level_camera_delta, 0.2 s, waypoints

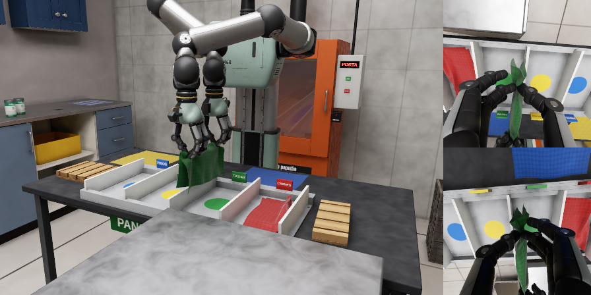R -23 270 1156, 0 100 0, 90 0 -44, 0, tips 0 -4 144, 23 25 147, 0 14 145, -23 25 146. L -97 266 991, 0 100 0, -89 0 45, 0, tips 0 9 144, 23 -25 147, 0 -8 145, -23 -25 146. Base. Camera 460, 0 25 97, 100 -1 0

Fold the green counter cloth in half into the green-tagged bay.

R499515501500500500501t500513492i500501500m500479491r500501500 L502516499500500501500t500487494i500500500m500519490r500499500 B500500500
